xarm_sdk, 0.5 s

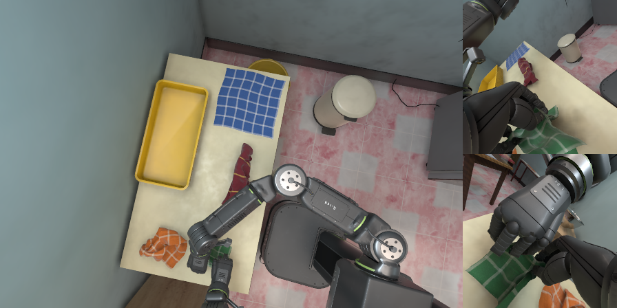R 540 19 83, 0 9 -100, -5 99 9, 0, tips 14 38 102, 20 46 106, 4 45 105, -10 40 103, -24 42 92. L 461 17 83, 0 9 -100, -5 99 9, 0, tips 9 -40 101, 19 -43 105, 3 -47 107, -11 -40 102, -23 -40 92. Base. Camera 525 -288 995, 2 -7 -100, -97 -26 0
right.set_servo_cartesian([540.3, 18.9, 83.3, 174.8, 0.1, -177.2])
right.set_gripper_position(0)
right.move_thumb(13.9, 37.5, 101.7)
right.move_index(20.3, 46.5, 105.5)
right.move_middle(4.2, 44.8, 104.8)
right.move_ring(-10.4, 39.8, 102.6)
right.move_little(-23.5, 41.5, 92.1)
left.set_servo_cartesian([461.4, 16.8, 82.8, 175.0, 0.1, -176.9])
left.set_gripper_position(0)
left.move_thumb(9.2, -40.5, 100.9)
left.move_index(18.8, -43.5, 104.8)
left.move_middle(3.4, -47.5, 106.6)
left.move_ring(-11.2, -39.6, 102.4)
left.move_little(-23.5, -40.3, 92.1)
base.move(0.0, 0.0, 0.0)

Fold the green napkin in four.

right.set_servo_cartesian([514.3, 52.8, 115.7, 170.5, 0.0, -177.3])
right.move_thumb(16.2, 57.8, 90.8)
right.move_index(16.2, 29.9, 97.5)
right.move_middle(4.3, 37.4, 101.0)
right.move_ring(-10.4, 40.6, 102.6)
right.move_little(-23.4, 41.5, 92.1)
left.set_servo_cartesian([435.1, 50.5, 115.5, 170.7, -0.3, -176.9])
left.move_thumb(15.9, -59.1, 90.9)
left.move_index(16.1, -29.1, 97.8)
left.move_middle(3.7, -36.6, 101.1)
left.move_ring(-10.9, -38.5, 101.9)
left.move_little(-23.4, -40.0, 92.0)
base.move(0.0, -0.2, 0.0)
